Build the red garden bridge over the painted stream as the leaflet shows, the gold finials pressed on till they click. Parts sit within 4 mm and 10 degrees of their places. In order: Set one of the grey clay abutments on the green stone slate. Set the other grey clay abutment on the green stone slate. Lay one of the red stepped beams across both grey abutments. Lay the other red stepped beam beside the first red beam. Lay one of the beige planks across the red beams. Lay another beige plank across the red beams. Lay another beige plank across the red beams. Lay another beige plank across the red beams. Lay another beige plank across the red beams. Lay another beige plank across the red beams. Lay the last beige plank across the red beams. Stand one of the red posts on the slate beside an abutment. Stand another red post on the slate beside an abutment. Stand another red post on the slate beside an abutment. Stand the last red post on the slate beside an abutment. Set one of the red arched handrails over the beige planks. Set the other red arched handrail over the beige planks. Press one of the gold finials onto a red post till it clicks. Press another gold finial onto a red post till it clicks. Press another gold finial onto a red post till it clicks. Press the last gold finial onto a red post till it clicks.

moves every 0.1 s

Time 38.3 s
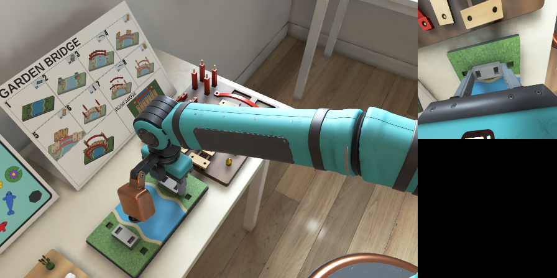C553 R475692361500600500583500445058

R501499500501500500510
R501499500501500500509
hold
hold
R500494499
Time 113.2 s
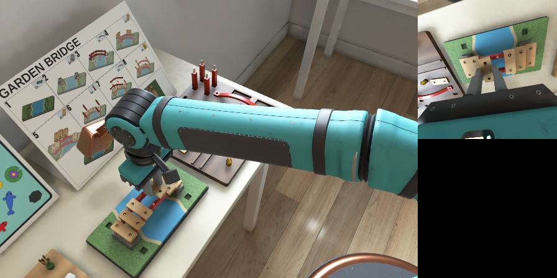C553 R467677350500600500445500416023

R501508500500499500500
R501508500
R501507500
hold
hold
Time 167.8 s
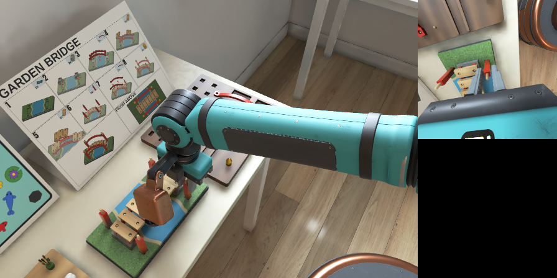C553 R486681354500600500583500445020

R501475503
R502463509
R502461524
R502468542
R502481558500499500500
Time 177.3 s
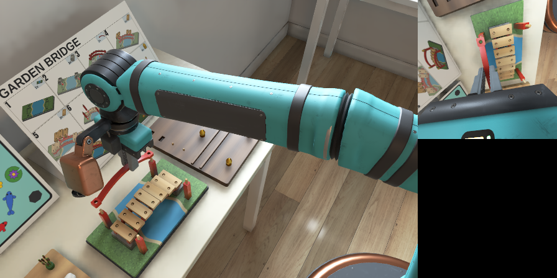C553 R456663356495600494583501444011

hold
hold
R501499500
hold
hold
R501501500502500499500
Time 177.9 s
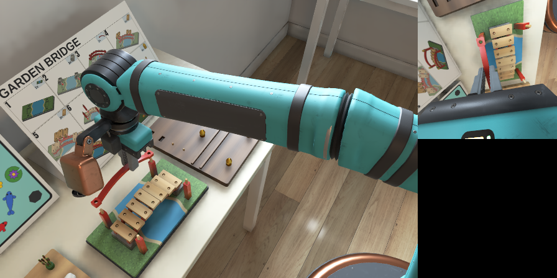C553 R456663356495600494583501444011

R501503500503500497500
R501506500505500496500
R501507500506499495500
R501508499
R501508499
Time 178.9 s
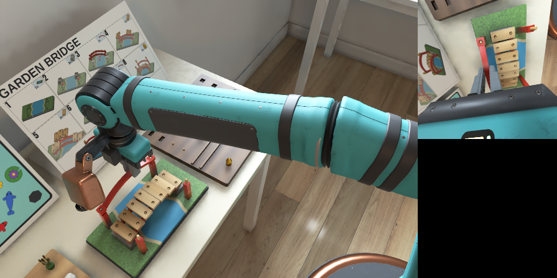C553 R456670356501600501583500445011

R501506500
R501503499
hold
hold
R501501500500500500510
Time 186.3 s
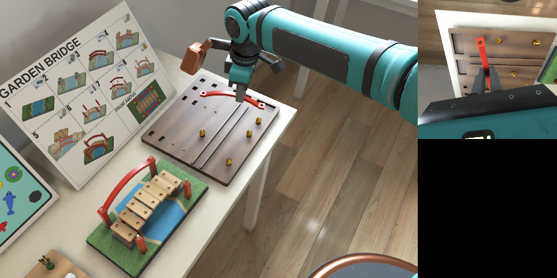C553 R518670414499600500476500403011

R473483451499475500500
R473486451499475500500
R473488451499475500500
R473490450499474501500
R473492450499474501500
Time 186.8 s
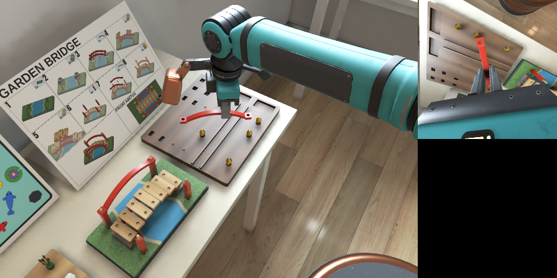C553 R507665394500600500512500401011

R472493449499474500500
R472493449500474500500
R472493449500475500500
R472493450499475500500
R472494450499475500500
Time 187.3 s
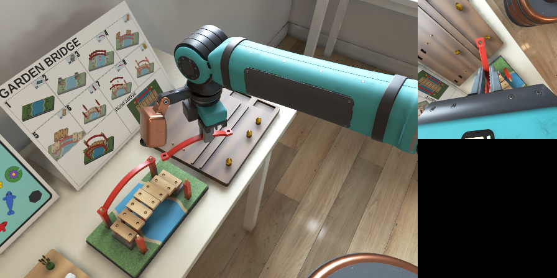C553 R496662374501600500547500412011

R472495450499474500500
R472496450499474501500
R473496450499475501500
R474498452499478501500
R475500456499481500500
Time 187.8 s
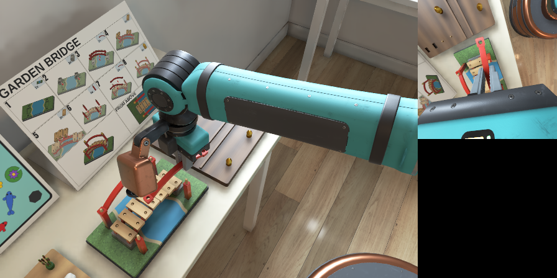C553 R484661354501600500575499434011

R479503462499487500500
R483506470499492500500
R490509480
R495510489
R498508496
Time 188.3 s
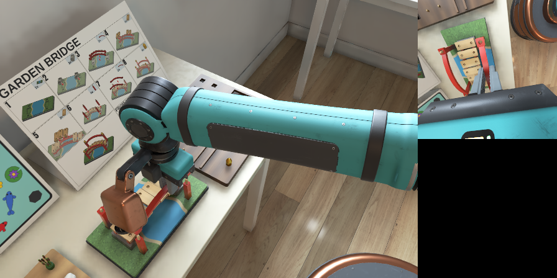C553 R478664342501600499583498444011

R500505499
hold
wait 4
R501499500
R501499501
hold
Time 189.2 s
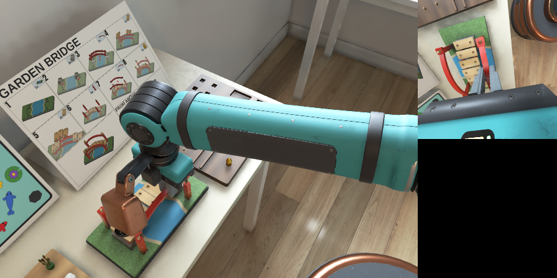C553 R478665342501600499583499444011

hold
hold
R501502499
R501505499501500501500
R501507499
R501508500
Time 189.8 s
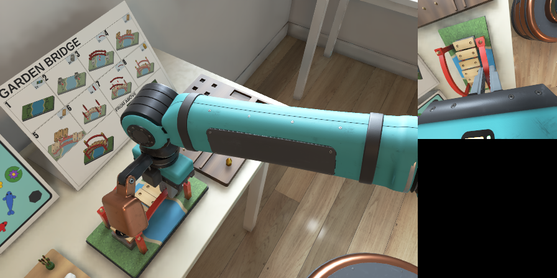C553 R478667342501600500583499444011

R501509500500500501500
R500509500
R501509499
R501508499
R501508500
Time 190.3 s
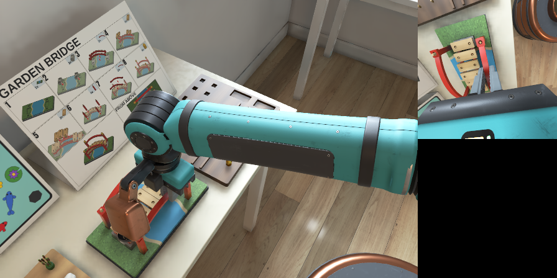C553 R478671342500600499583500444011

R501507500
hold
hold
hold
R500500500500500500510
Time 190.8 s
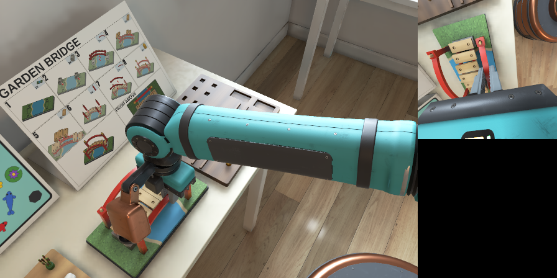C553 R478673342500600499583500444011

R500500500500500500509
hold
hold
R502497499
R502491499
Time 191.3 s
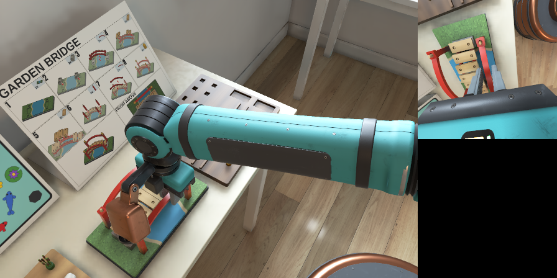C553 R478673342500600499583500444020

R503484502
R513478513500502501500
R525478526500504500500
R537485538500507500500
R544494545500509500500
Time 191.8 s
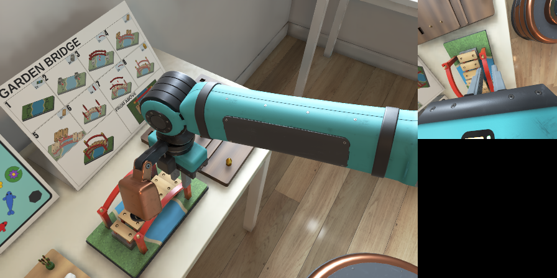C553 R485666350500600499580500440020

R547503549501510500500
R548508550501510500509
R546512548501510500500
R543516545501509500500
R537522538501508500500
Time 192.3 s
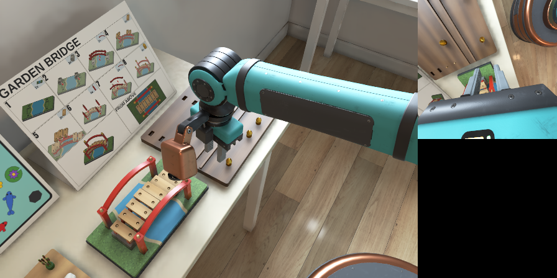C553 R503670370499600499571500430029

R531526532501507499500
R523530523501506499500
R515530516
R508526508501502500500
R504520503
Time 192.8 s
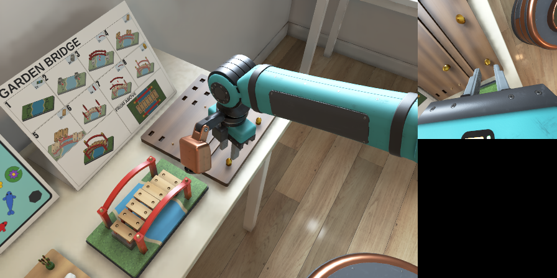C553 R511682379499600500566500425029

R502513500
R501508500
hold
R501501499
hold
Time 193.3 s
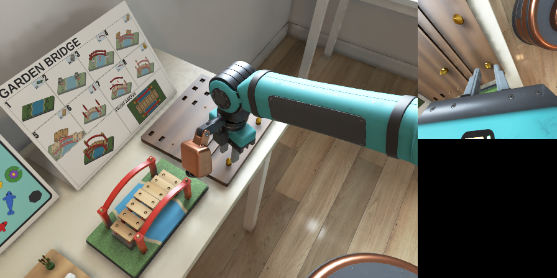C553 R511685379499600500566501425029

hold
hold
R500503499500501500500
R500507499
R501514499
R501517499
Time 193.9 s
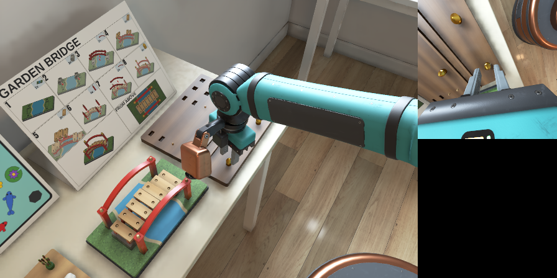C553 R511687379499600500566501424029

R501516499
R500513499
hold
hold
hold
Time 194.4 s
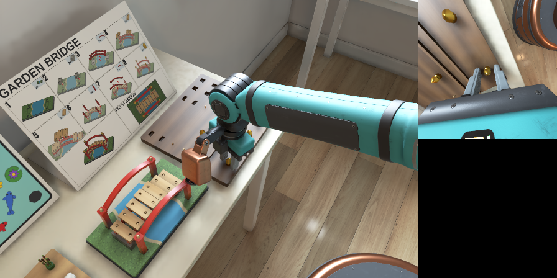C553 R511693379499600500566501424029

R501499499500500500471
hold
hold
hold
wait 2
R500491500
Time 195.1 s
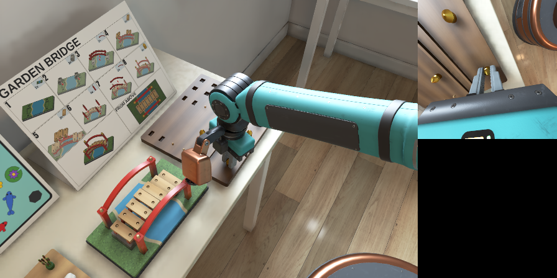C553 R511692379499600500566501424014

R500481499
R496463497500501500500
R492449493500502500500
R480441487500504500500
R470441480500505500500
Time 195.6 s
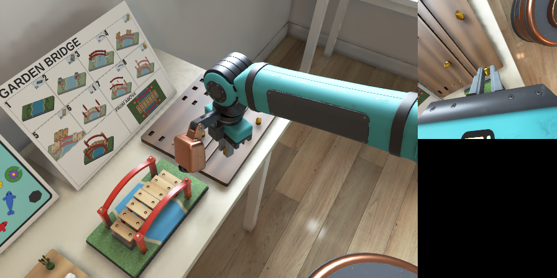C553 R507676376499600500563501423014

R457450472500506500500
R449461467500506500500
R442473463499506500500
R439483461499506500500
R437491460499507501500
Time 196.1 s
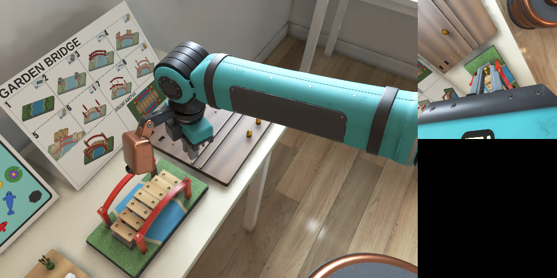C553 R486662363500600500556500417014

R436496460500507501500
R436499460500506501500
R436500460500506501500
R438501461499506501500
R442503463499506501500
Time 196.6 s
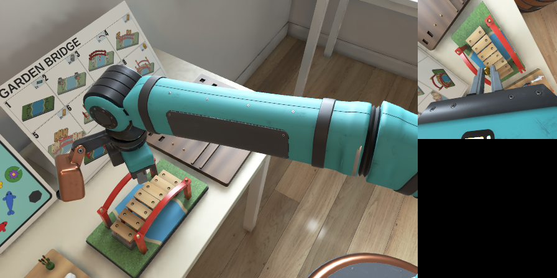C553 R460662347500600501548501413014

R448505467499505501500
R454507471500504501500
R462508476
R470510481
R481512487
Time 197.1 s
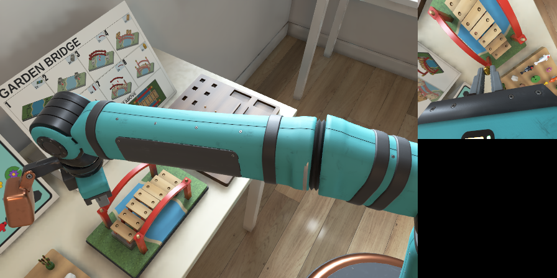C553 R443666336499600501545501410014

R490512493
R497509497
R500505499
R501502500
hold
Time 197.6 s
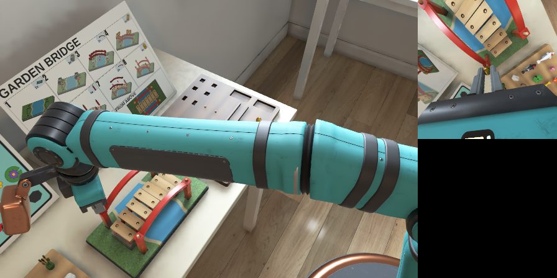C553 R441669335499600500545501410014

hold
hold
R501501500500501500500
R501504500
R501507500
R501508500
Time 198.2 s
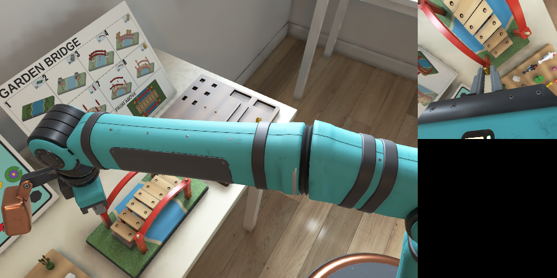C553 R441671335499600500544501410014

R501508500
R501508500
R501508500
R501508500
R501510500
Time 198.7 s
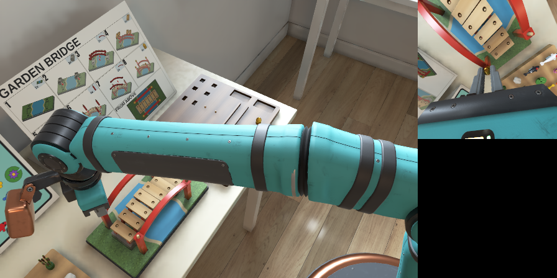C553 R441673335499600501544501410014

R501511500
hold
R500510500
hold
hold
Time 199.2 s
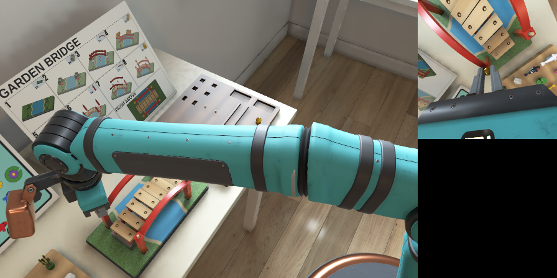C553 R441674335499600501544501410014

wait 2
R501508500
hold
R501504500
R501498500
R501495500
R501494500
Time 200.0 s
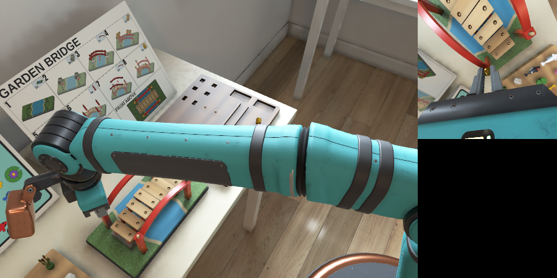C553 R441674335499600500544501410014

R501493500
hold
hold
hold
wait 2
R501502500
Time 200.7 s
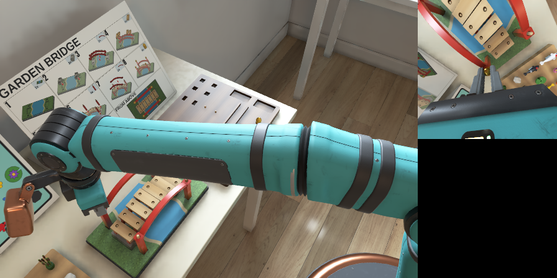C553 R441672335499600500544501410014

R501505500
hold
hold
hold
R501500500500500500510
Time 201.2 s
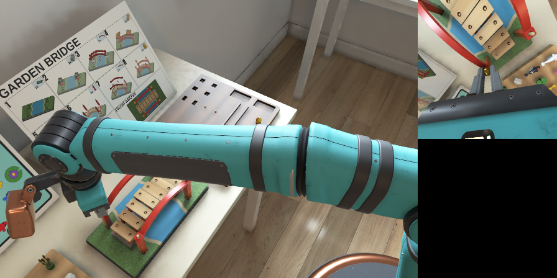C553 R441674335499600500544501410014

R501500500500500500509
hold
hold
R501498499
R501491499
R503483502
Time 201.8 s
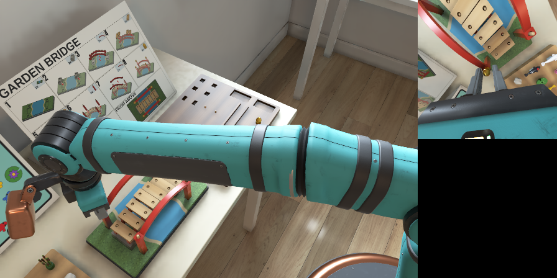C553 R441674335499600500544501410023

R511475513500501500500
R522472526500502500500
R533478540500504500500
R541487550500505500500
R545496555500506500500
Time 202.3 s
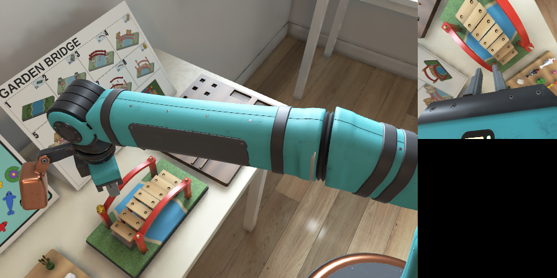C553 R450665346499600500541501409023

R546501557500506500506
R546502556500507500500
R546505556500507499500
R546505556500507499500
R546507557501507499500
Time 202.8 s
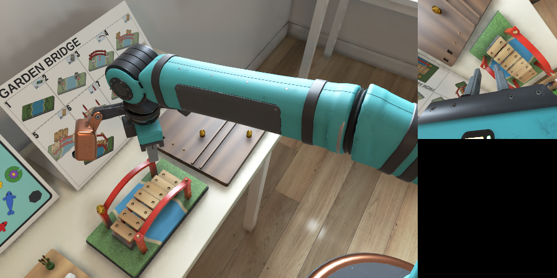C553 R468667369499600499532500405029

R545508557501507500500
R544511556501507500500
R542514552501506500500
R539517548501506499500
R533520541501505499500
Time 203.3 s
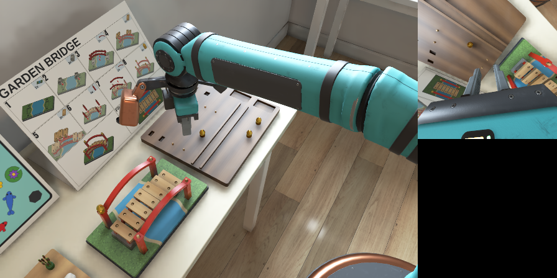C553 R485671391499600500523500403029

R528524534500504499500
R520526524
R514526516
R507521508501501500500
R504516503
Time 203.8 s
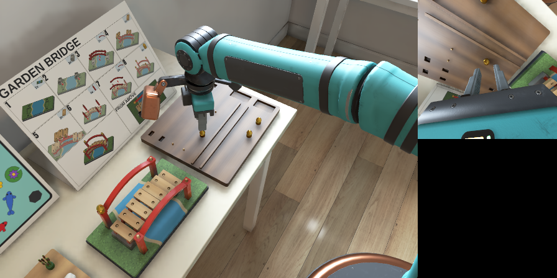C553 R493682402500600499519499402029

R502510500
R501506499
hold
hold
hold
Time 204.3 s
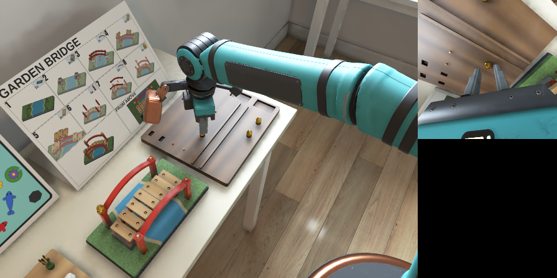C553 R493685402499600500519500402029

hold
hold
hold
R500498498
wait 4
R501502499500499500500
R501506498
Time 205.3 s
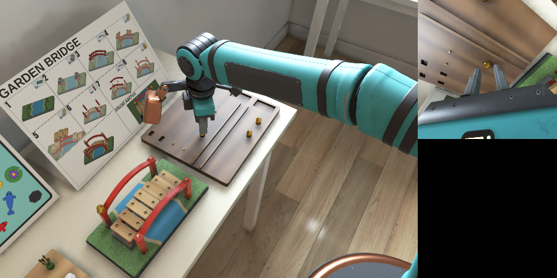C553 R493685402499600500519500402029

R501513498
R500517498
R500517499
R500513499
R501507499
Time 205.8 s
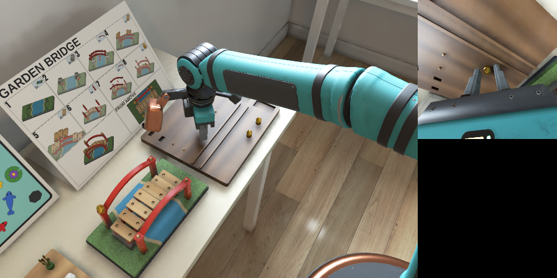C553 R493692402500600500520500402029

hold
hold
R500499499500500500471
hold
hold
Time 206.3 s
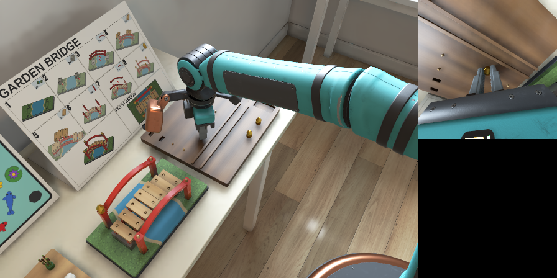C553 R493692402500600499519500402014

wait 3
R501491499
R500482498
R499464495501499500500
R497451489501498500500
R493442478500496500500
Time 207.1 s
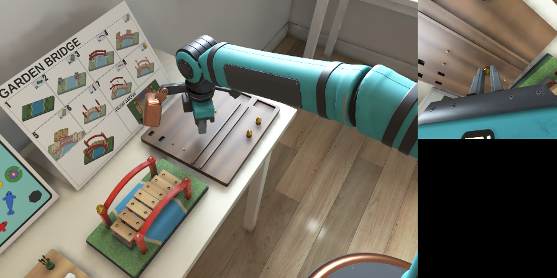C553 R493684401500600500520500402014

R489442467500495500500
R483450455500494500500
R480461446500494500500
R477471439500494500500
R476481436500494500500
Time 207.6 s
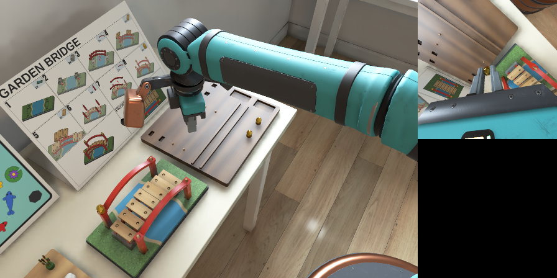C553 R486665384500600501528501404014

R475488434499494500500
R475494433499494501500
R475497432499494501500
R475499432500494501500
R475499432500494500500
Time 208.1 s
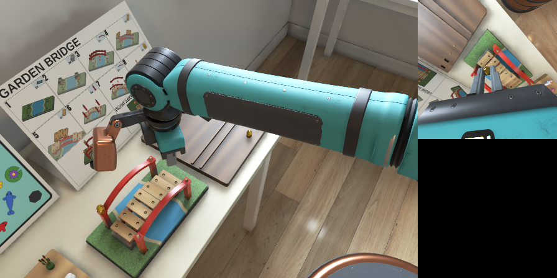C553 R476662357500600501536501407014

R476501434499495500500
R477503437499495500500
R479504442499495500500
R481505448
R483507455499497501500
